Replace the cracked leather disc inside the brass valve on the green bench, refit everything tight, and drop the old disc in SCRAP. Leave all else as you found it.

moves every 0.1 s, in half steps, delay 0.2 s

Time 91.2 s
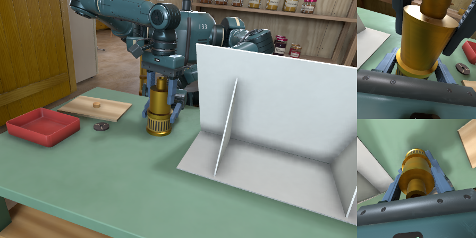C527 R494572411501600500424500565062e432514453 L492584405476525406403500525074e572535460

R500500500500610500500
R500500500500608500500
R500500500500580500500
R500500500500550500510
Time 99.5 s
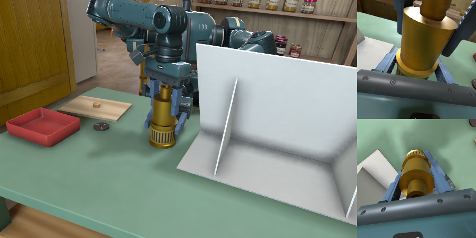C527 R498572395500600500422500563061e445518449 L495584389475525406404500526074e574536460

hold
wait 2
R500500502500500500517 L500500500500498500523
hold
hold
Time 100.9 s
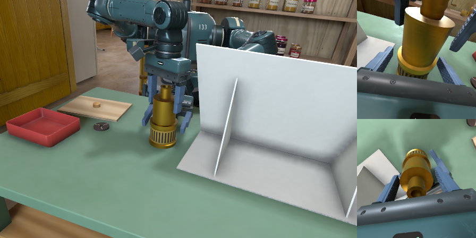C527 R498568395500600500423500563078e445517449 L496583393476525406403500525097e575536460

R486432497 L518466573
R467458493502500500489 L518462567
R439504487 L512466549
R416542483 L507476530
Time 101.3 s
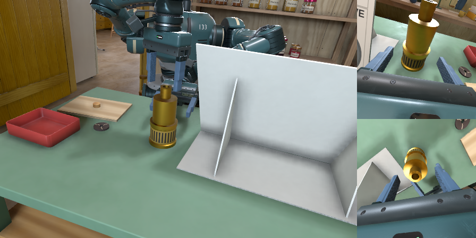C527 R496554395500600500423501563077e448512451 L500577407475524406403500525097e581531462

R408558486 L503490512
R411558498
R415558513 L500500500
R418558529
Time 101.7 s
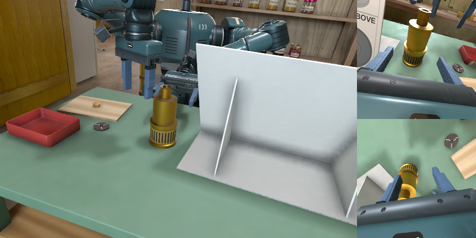C527 R479562392501600500423500563067e436514452 L502573413476525406403500525097e583527463

R423556543
R430556554e415512543
R437556556e424514545
R448556549
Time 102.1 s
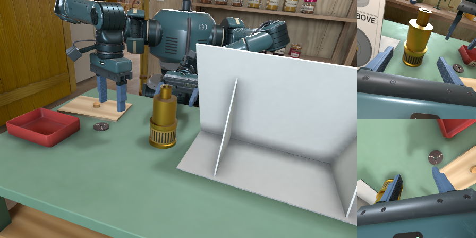C527 R461575399501600500423500563067e417519457 L502573413476525406403500525097e583527463

R468552529
R487540513
R498518504
hold
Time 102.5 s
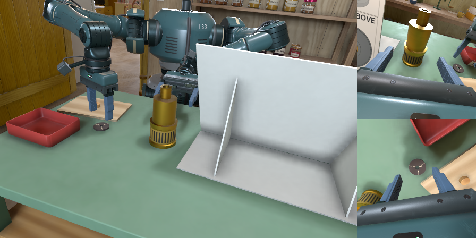C527 R452586407501600500423500563067e404523465 L502573413476525406403500525097e583527463

R500500500
hold
R500504498500500502494
R500514500
R500522500
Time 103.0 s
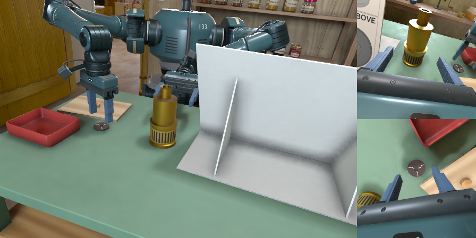C527 R452588407501600500423500563066e404524465 L502573413476525406403500525097e583527463

R500528500
R500530500
R500528502
R500518502
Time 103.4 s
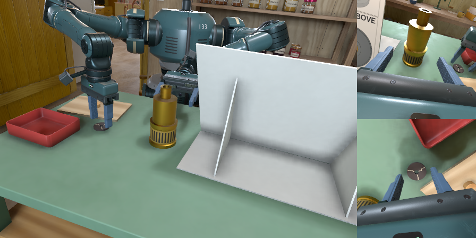C527 R452593407500600500423500563061e404526464 L502573413476525406403500525097e583527463

R500510500
hold
hold
R500500500500500500482
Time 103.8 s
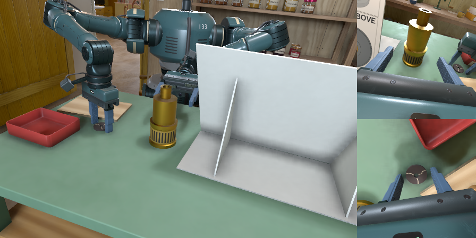C527 R452596408500600500423500563061e404527464 L502573413476525406403500525097e583527463

hold
hold
hold
hold
hold
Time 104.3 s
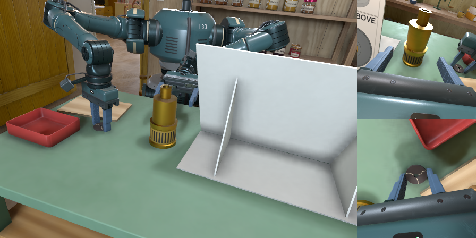C527 R452596408500600500423500563044e404528464 L502573413476525406403500525097e583527463

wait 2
R500482500
R498460498
R486436495
R467426489
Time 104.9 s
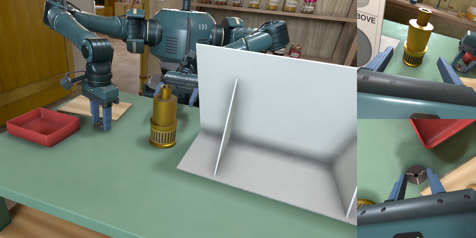C527 R452593408500600500423500563045e404527464 L502573413476525406403500525097e583527463

R440442481
R418468475
R407482470e483500517
R405488470e489500511
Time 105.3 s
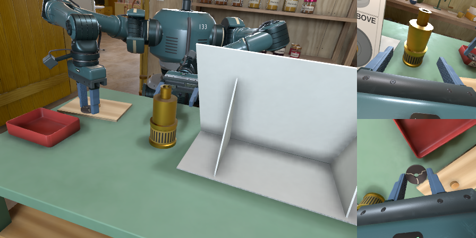C527 R442581404500600500423500563045e402524467 L502573413476524406403500525097e583527463

R407494470e493504507
R413502473
R440516481
R469526491
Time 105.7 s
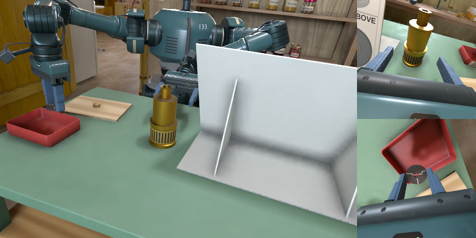C527 R422578398500600500423500563045e399524469 L502573413476525406403500525097e583527463

R490518497
R496508498
hold
hold
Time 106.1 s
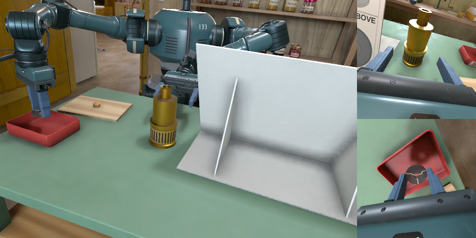C527 R416582396500600500423500563045e399526469 L502573413476525406403500525097e583527463

R502512500
R502526500
R500538502
R500542502
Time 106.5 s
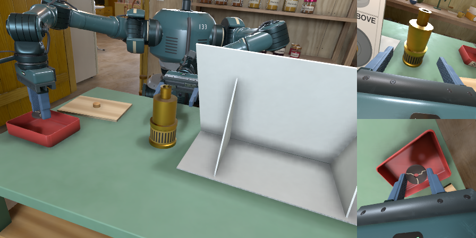C527 R416584396500600500423500563045e399527469 L502573413476525406403500525097e583527463

R500538500
R500528500500500500515
R500514500
R500504500
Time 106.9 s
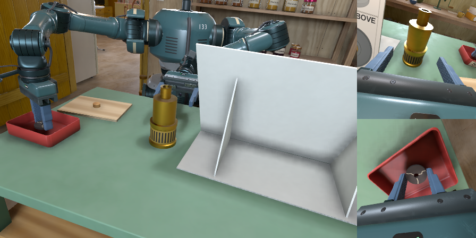C527 R416592396500600500423500563045e398530469 L502573413476525406403500525097e583527463

hold
hold
hold
R500478500
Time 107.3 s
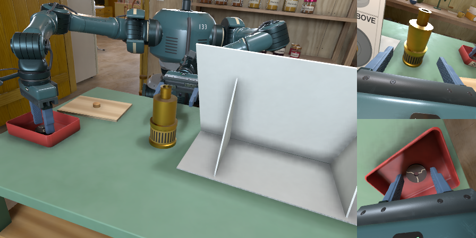C527 R416593396500600500423500563060e398531468 L502573413476525406403500525097e583527463

R500454500
R500426502
R501408506
R499396514e501460512
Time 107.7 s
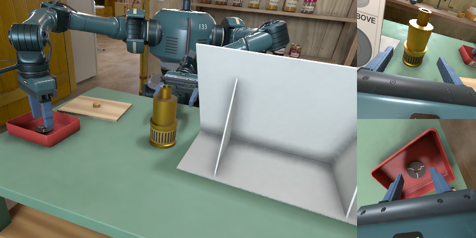C527 R416587396500600500423500563060e398529469 L502573413476525406403500525097e583527463

R498402522e499460514
R498422520
R497448514
R499474508
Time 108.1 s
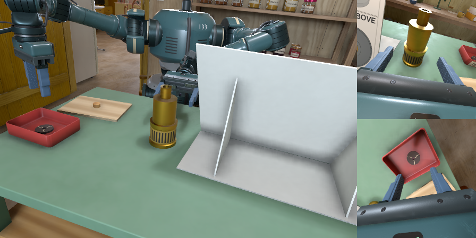C527 R416566399500600500422500563060e398522471 L502573413476525406403500525097e583528463

hold
R500500500
hold
hold
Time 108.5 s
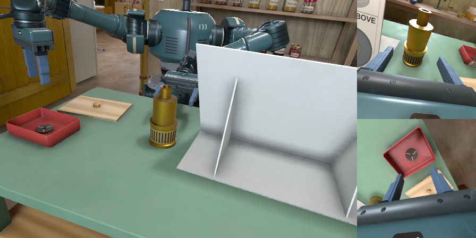C527 R416561401500600500422500563060e398519473 L502573413476525406403500525097e583527463

hold
hold
hold
hold
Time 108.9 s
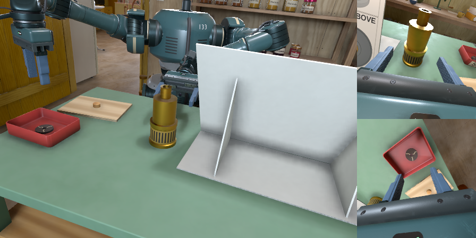C527 R416561401500600500422500563060e398519473 L502573413476525406403500525097e583527463

hold
hold
hold
hold
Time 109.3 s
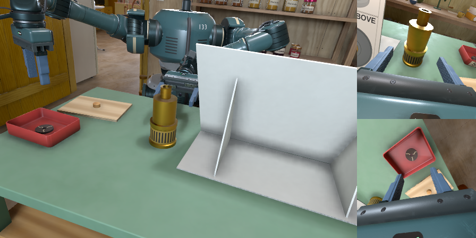C527 R416561401500600500422500563060e398519473 L502573413476525406403500525097e583527463

done
